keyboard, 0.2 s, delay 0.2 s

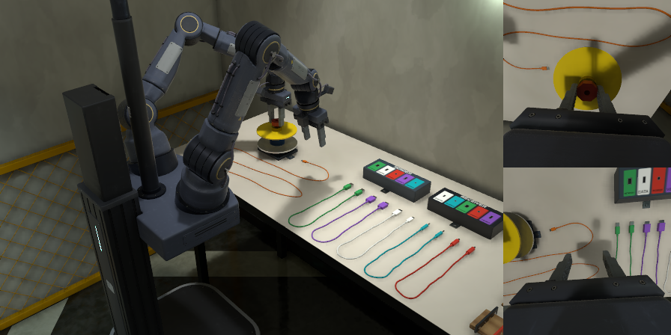R 162 814 1554, 16 98 13, 64 0 -77, 59. L 46 851 1781, 0 100 0, -72 0 70, 36. Base. Camera 1777, -3 51 86, 100 5 0

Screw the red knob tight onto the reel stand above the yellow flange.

L> e8 z12
